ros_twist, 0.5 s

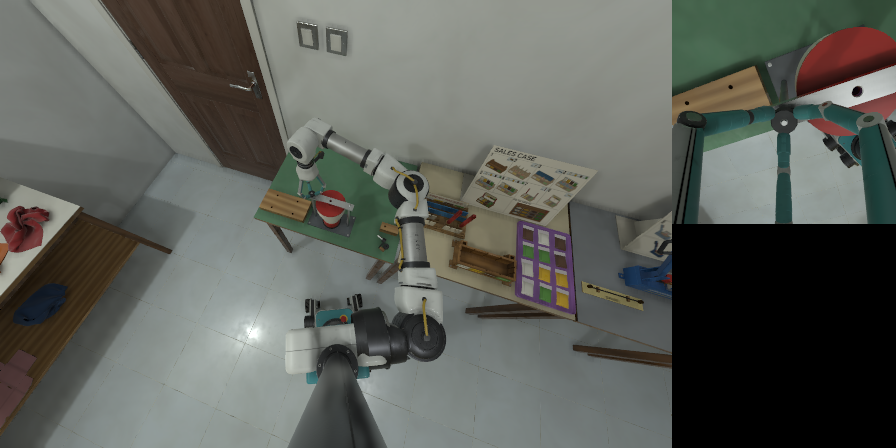R 606 52 236, 0 0 -100, -96 -28 0, 23, tips 0 -17 199, 16 9 199, -16 9 198. Base. Camera 92 -9 1078, 39 -3 -92, -9 -100 0

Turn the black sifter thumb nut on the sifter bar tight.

twist: {linear: {x: 0.000, y: -0.001, z: -0.001}, angular: {x: 0.00, y: 0.00, z: -2.21}}
gripper: {position: 0.009}
thumb: {thumb_x: 0.000, thumb_y: -0.003, thumb_z: 0.000}
index: {index_x: 0.000, index_y: 0.000, index_z: 0.000}
middle: {middle_x: -0.002, middle_y: 0.000, middle_z: 0.000}
cmd_vel: {linear: {x: 0.000, y: 0.000}, angular: {z: 0.000}}
